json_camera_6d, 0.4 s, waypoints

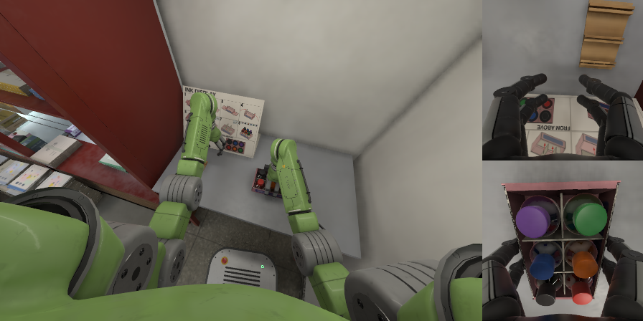R 148 107 764, 0 56 83, -26 80 -54, 108, tips 18 -62 146, 18 62 146, -18 62 146, -18 -62 146. L -133 -53 773, 0 57 82, -97 -22 14, 47, tips 19 32 147, 18 -32 147, -18 -32 147, -18 32 147. Base. Camera 719, 0 -57 -83
{"right": {"position": [0.148, 0.107, 0.764], "rotation": [0.966, 0.213, -0.146, -0.258, 0.798, -0.544], "gripper": 0.108, "thumb": [0.018, -0.062, 0.146], "index": [0.018, 0.062, 0.146], "middle": [-0.018, 0.062, 0.146], "ring": [-0.018, -0.062, 0.146]}, "left": {"position": [-0.133, -0.053, 0.773], "rotation": [-0.262, 0.795, -0.548, -0.965, -0.218, 0.144], "gripper": 0.047, "thumb": [0.019, 0.032, 0.147], "index": [0.018, -0.032, 0.147], "middle": [-0.018, -0.032, 0.147], "ring": [-0.018, 0.032, 0.147]}, "base": [0.000, 0.000, 0.000]}

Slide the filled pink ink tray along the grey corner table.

{"right": {"position": [0.147, 0.109, 0.765], "rotation": [0.966, 0.215, -0.145, -0.259, 0.799, -0.543], "gripper": 0.089, "thumb": [0.018, -0.054, 0.148], "index": [0.018, 0.044, 0.148], "middle": [-0.018, 0.044, 0.148], "ring": [-0.018, -0.043, 0.148]}, "left": {"position": [-0.133, -0.053, 0.773], "rotation": [-0.262, 0.795, -0.548, -0.965, -0.219, 0.144], "gripper": 0.047, "thumb": [0.019, 0.032, 0.147], "index": [0.018, -0.032, 0.147], "middle": [-0.018, -0.032, 0.146], "ring": [-0.018, 0.032, 0.147]}, "base": [0.000, 0.000, 0.000]}
